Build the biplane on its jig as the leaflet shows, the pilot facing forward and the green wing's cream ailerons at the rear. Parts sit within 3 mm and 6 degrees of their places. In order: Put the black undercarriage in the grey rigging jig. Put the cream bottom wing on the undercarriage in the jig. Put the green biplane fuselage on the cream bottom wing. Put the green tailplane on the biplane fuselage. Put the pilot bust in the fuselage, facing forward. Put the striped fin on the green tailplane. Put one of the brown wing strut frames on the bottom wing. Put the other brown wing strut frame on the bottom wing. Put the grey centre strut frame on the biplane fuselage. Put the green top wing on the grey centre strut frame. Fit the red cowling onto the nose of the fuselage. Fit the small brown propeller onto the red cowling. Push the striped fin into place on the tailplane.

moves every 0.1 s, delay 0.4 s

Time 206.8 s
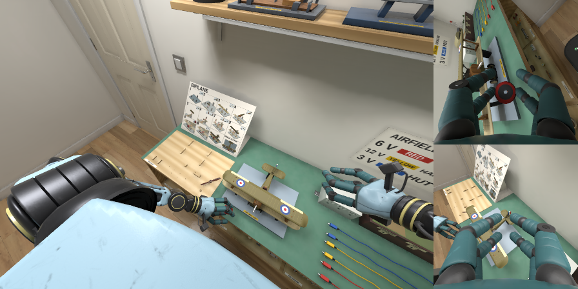C552 R576600295468561572592502540012t519486631i519515631m481515631r481485631e599599187 L513664287586550495451582469032t519524631i519476631m481476631r481524631e404591292 E533552

R459546508495485495500e486514524 L522499481514496484500
R465544508496486496500e486513522 L523499484513496485500
R474541506497489496500 L523498489512496487500
R483537504498492497500 L521499494510496490500
R491531502 L518499500508497492500
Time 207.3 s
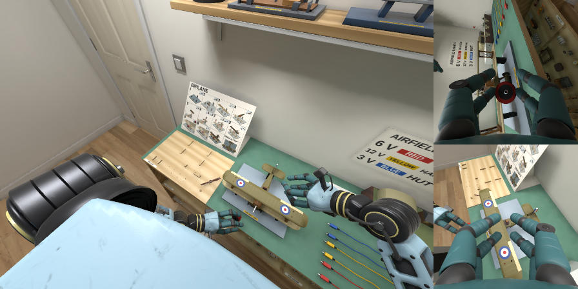C552 R556622299456570556579501562014t519485631i519515631m481515631r481485631e594605197 L521663278596527511474596487032t519524631i519476631m481476631r481524631e411602286 E533552

R496524500 L514499505506498494500
R499517499 L509499508r500493498
R500513499 L506500508
R500509499 L504500507m500506499
R500506499 L503500505
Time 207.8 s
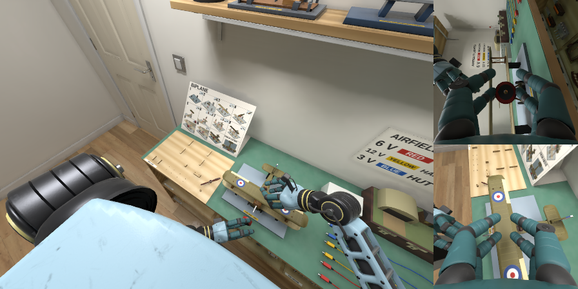C552 R547638301452574547570500572014t519485631i519515631m481515631r481485631e590608201 L531662276598508519492600501032t519524631i519476631m481476631r481524631e420610281 E533552

L502500503
hold
L501500501
hold
hold
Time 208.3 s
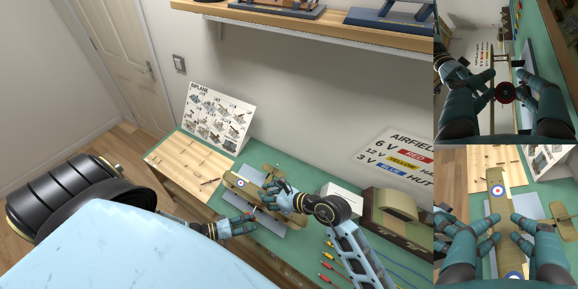C552 R547643301452574547570500572014t519485631i519515631m481515631r481485631e589609201 L533662279598505519494600503032t519524631i519476631m481475631r481524631e422610282 E533552

Lm500507499
hold
R499499499
hold
hold
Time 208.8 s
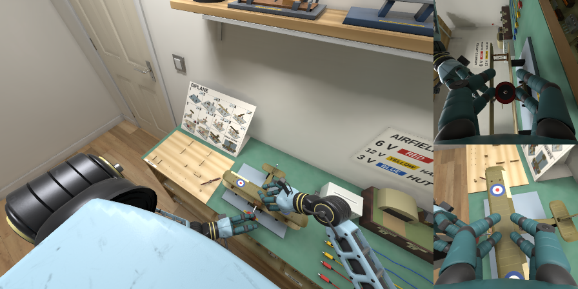C552 R547643301452574547570500572014t519485631i519515631m481515631r481485631e589609201 L534662279598506519494600503032t519524631i519476631m481475631r481524631e422610282 E533552

Lm500508498
hold
R499499499
R499499498
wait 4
R499502499
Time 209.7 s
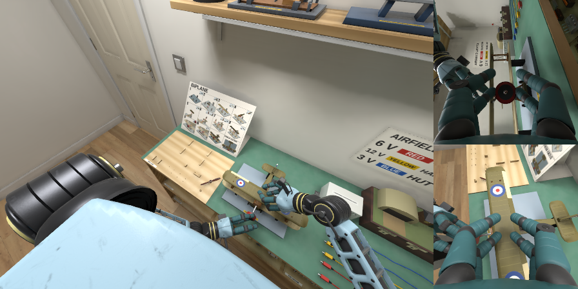C552 R547643301452574547570500572014t519485631i519515631m481515631r481485631e589609201 L534662279598506519494600503032t519524631i519476631m481476631r481524631e422610282 E533552

R499504499 Lm500508498
R499505499
R500504499
hold
L500500499
hold
Rm500500499 Lr500493499
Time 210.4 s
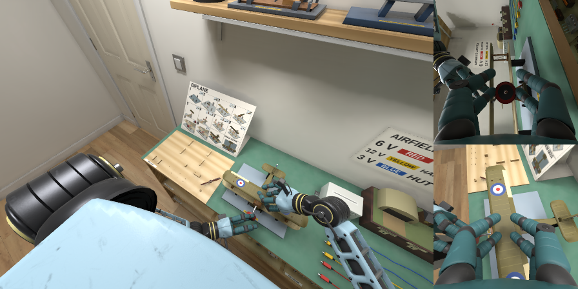C552 R547644301452574547570500572014t519485631i519515631m481515631r481485631e589609200 L534662279598506519494600503032t519524631i519476631m481476631r481524631e422610282 E533552

Rr500500499
hold
L501499500m500507497
R500502499 L502500502
R500503499m500500501 L504500504501500499500m500507498r500492498
Rr500500501 L504500505
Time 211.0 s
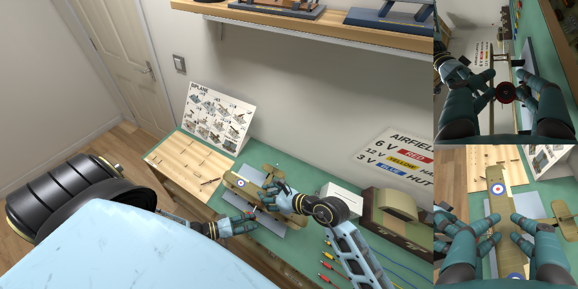C552 R547644301452574547570500572014t519485631i519515631m481515631r481485631e589609201 L534662279598505519494600503032t519524631i519476631m481476631r481525631e423610282 E533552

L504500504
L503500503
hold
Lm500507499r500492498
hold
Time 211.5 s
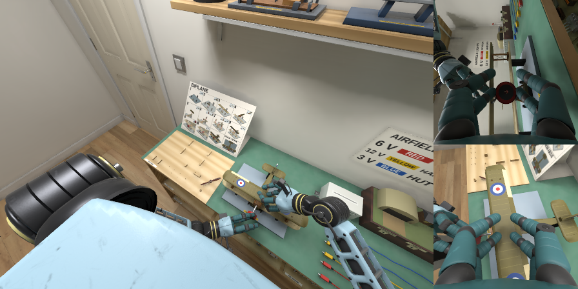C552 R547645301452574547570500572014t519485631i519515631m481515631r481485631e589609201 L535662281598505519495600504032t519524631i519476631m481476630r481525631e424611283 E533552

hold
R500502499r500500501 Lr500492498
hold
R500503500 L501500501
hold
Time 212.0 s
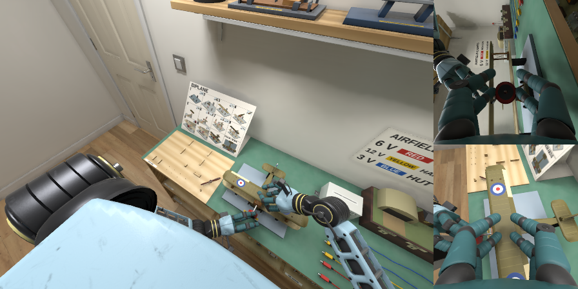C552 R547645301452574547570499572014t519485631i519515631m481515631r481485631e589609201 L536662282598504519495600504032t519524631i519476631m481476631r481524631e424611283 E533552

hold
L500500499
L499500498
L498500497
Rr500499500 L497500496m500508499
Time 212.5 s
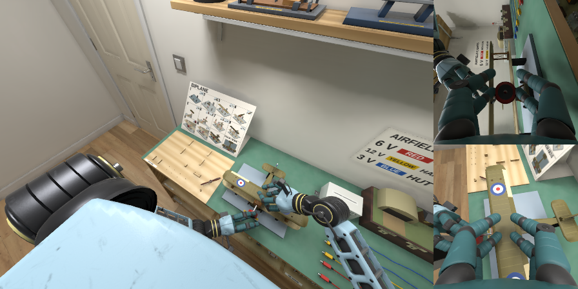C552 R547644301452574547570500572014t519485631i519515631m481515631r481485631e589609201 L536662282598504519495600504032t519524631i519476631m481476631r481524631e424611283 E533552

R500502499 L497500496
hold
R499503499m500501500
L500499499
Lm500508498
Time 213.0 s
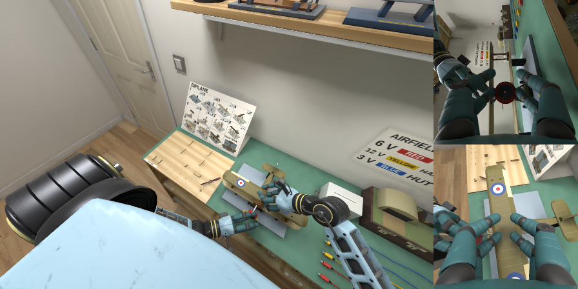C552 R547644301452574547570500572014t519485631i519515631m481515631r481485631e589609201 L535662281598505519495600504032t519524631i519476631m481476631r481524631e424611283 E533552

hold
Rr500499501
hold
L500500501m500509497
L501500502
L502500504
L503500504500500499500r500492497
L502500503
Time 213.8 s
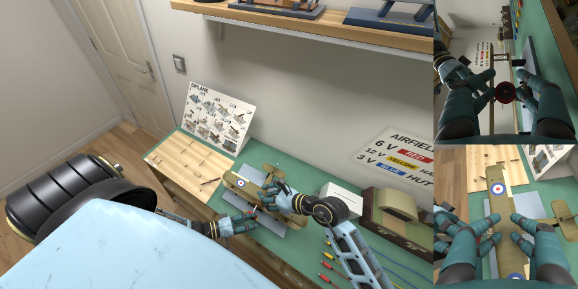C552 R547645301452574547570500572014t519485631i519515631m481515631r481485631e589609201 L535662280598505519495600504032t519524631i519476631m481476631r481524631e423611282 E533552

Lm500508498
Rr500498501 Lr500492498
hold
hold
L500500499
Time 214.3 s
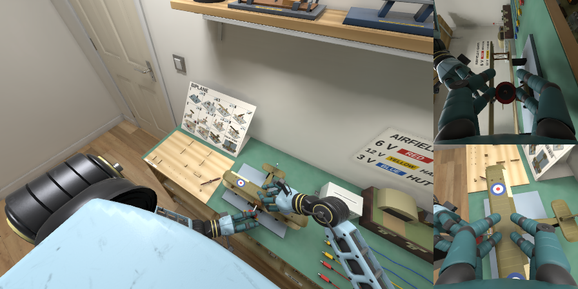C552 R547645301452574547570500572014t519485631i519515631m481515631r481485631e589609201 L536662282598504519495600504032t519524631i519476631m481476631r481524630e424611283 E533552

L499500498
L498500497
Rm500500501 L497500496e499499502
L497500496m500508498r500491499
Rr500497502 L498500497
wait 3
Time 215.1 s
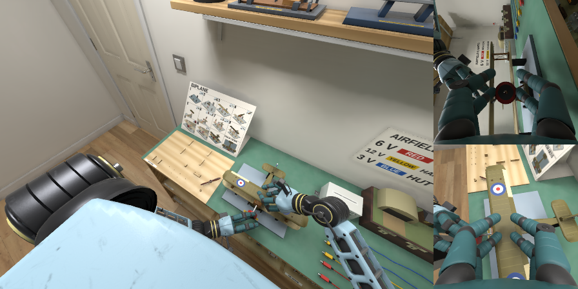C552 R547644301452574547570500572014t519485631i519515631m481515631r481485631e589609201 L535662281598504519496600504032t519524631i519476631m481476631r481524631e424611283 E533552

Rr500497501
R500503500 L501499502500500501500
L502499503499500502500
Rm500501500 L503499504
L503499504
L502500503
Rr500497500 Lr500491497
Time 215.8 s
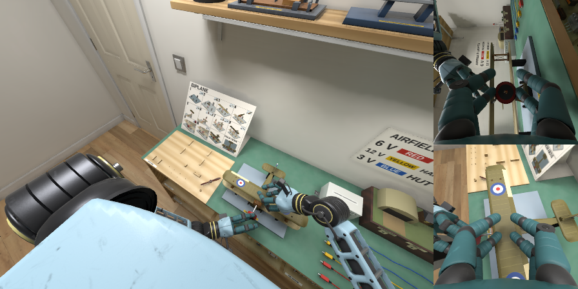C552 R547644301452574547570500572014t519485631i519515631m481515632r481485631e589609201 L535662281598504519495600504032t519524631i519476631m481476631r481524632e424611283 E533552

hold
Lm500508498
R499502499m500502500r500498501
hold
L500500500
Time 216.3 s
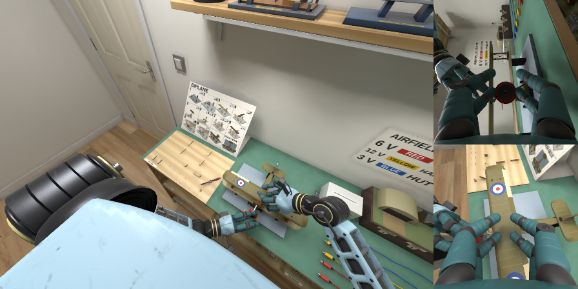C552 R547644301452574547570500572014t519485631i519515631m481514631r481485631e589609201 L536662282598506519494600503032t519524631i519476631m481476631r481524631e424611284 E533552

R500503499r500498501 L500500502500502500500
L501500503
L502500504
L503500504r500492498
L504500505
L504500505
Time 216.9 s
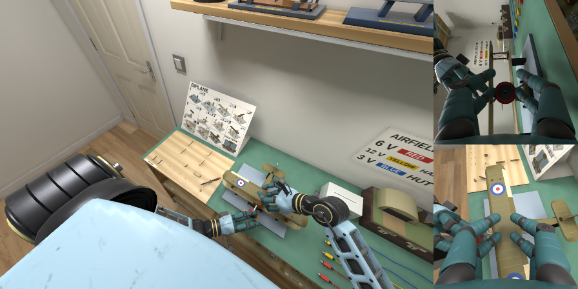C552 R547645301452574547570500572014t519485631i519515631m481515631r481485631e589609201 L536662282598506518494600503032t519524631i519476631m481476631r481524631e424610285 E533552

L504500505
L503500505
Rr500498502 L503500505
Rm500502501 L503500505m500509498
L503500505
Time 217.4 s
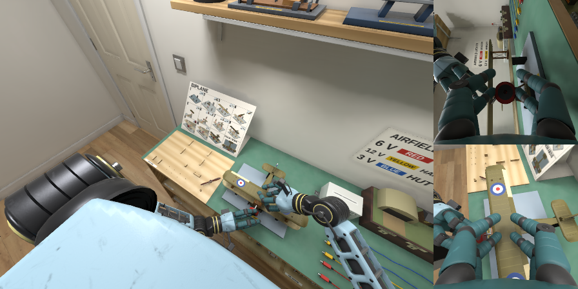C552 R547645301452574547570500572014t519485631i519515631m481515631r481485631e589609201 L537662284598505518494600503032t519524631i519476631m481476631r481524631e425611286 E533552

Rm500501501 L503500505
L504500505
L503500504
R499502499 L502500503r500493499
Rr500498501 L501500502m500510499
